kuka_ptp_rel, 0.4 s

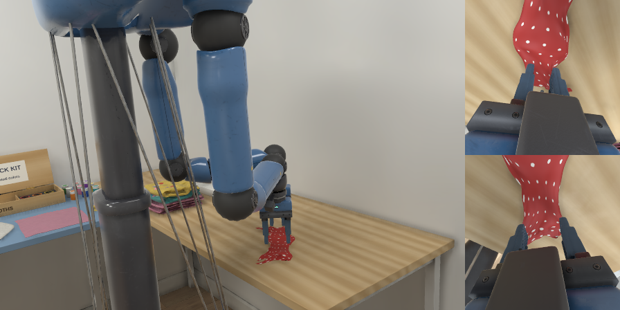R joints -43 -4 100 0 -97 -16, 322 10 850, -1 -1 -100, 86 -51 0, 54. L joints -15 -4 100 0 -96 -111, 400 131 850, 0 0 -100, -81 58 0, 28. Torso joints 777. Base. Camera -304 -1041 1368, 42 88 -20, 89 -44 -7

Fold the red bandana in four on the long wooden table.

R: PTP_REL {A1 -1.13, A2 3.87, A3 -5.64, A4 -0.47, A5 1.43, A6 2.83}
R: GRIP(29.7)
L: PTP_REL {A1 2.15, A2 0.47, A3 -1.85, A4 0.13, A5 1.24, A6 -2.13}
L: GRIP(26.4)
